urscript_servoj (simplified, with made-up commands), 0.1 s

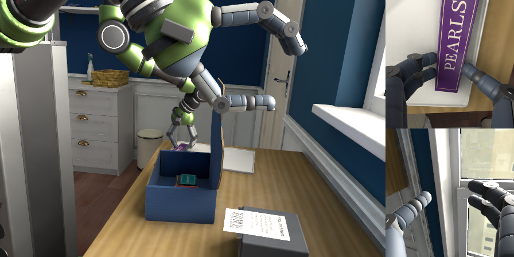R joints 15 0 112 18 -85 -34, 613 -249 358, 89 34 -31, 29 12 95, 50, tips 0 -34 146, 12 32 147, -12 32 147. L joints 33 -10 79 -18 -104 -27, 243 366 20, 1 0 -100, -100 -10 -1, 32, tips 0 25 144, 12 -24 146, -12 -25 146. Torso joints 815. Base. Camera 646 -591 378, -34 90 -27, 93 37 6
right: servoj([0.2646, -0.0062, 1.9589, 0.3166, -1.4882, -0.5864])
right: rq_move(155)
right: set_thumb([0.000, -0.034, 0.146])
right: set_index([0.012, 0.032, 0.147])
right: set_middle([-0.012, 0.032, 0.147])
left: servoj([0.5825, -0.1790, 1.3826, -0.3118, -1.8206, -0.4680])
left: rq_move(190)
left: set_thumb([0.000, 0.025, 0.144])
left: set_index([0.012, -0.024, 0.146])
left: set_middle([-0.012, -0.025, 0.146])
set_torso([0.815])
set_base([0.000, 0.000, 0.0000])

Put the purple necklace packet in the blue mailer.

right: servoj([0.2639, -0.0053, 1.9585, 0.3161, -1.4887, -0.5856])
right: rq_move(154)
right: set_index([0.012, 0.033, 0.147])
right: set_middle([-0.012, 0.033, 0.147])
left: servoj([0.5838, -0.1789, 1.3798, -0.3104, -1.8146, -0.4680])
left: rq_move(222)
left: set_thumb([0.000, 0.016, 0.142])
left: set_index([0.012, -0.017, 0.145])
left: set_middle([-0.012, -0.017, 0.145])
set_base([0.000, 0.000, 0.0001])
